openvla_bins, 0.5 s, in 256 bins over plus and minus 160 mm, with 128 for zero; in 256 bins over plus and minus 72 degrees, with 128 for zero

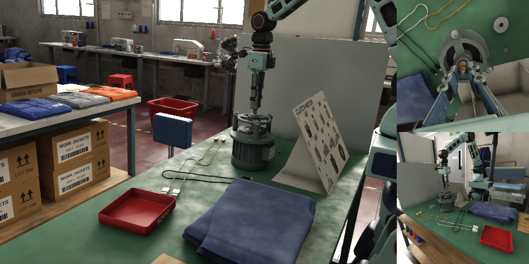R 208 -108 1265, -5 95 31, 52 -24 82, 21. Base. Camera 520, 5 -95 -31

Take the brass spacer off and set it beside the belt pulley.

131 84 158 128 128 128 0 128 128 128
